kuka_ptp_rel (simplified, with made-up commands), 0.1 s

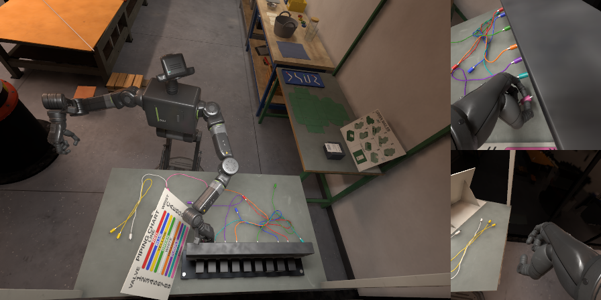R joints 23 67 21 122 82 -98 44, 372 -371 1163, 6 35 -93, 99 -17 0, 14, tips 18 26 106, 17 68 108, 6 44 74, -10 40 66, -22 40 59. L joints 72 29 -77 60 46 -89 141, 633 309 894, 37 -16 -92, 20 -95 24, 2, tips 19 -34 106, 20 -57 108, 7 -45 62, -10 -44 55, -22 -42 50. Torso joints 337. Base. Camera 846 277 2057, -58 5 -81, -12 98 15

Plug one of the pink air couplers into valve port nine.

R: GRIP(14.7)
L: PTP_REL {A1 0.10, A2 -0.40, A3 0.07, A4 -1.04, A5 -0.04, A6 0.36, A7 -0.52}
L: GRIP(0.0)
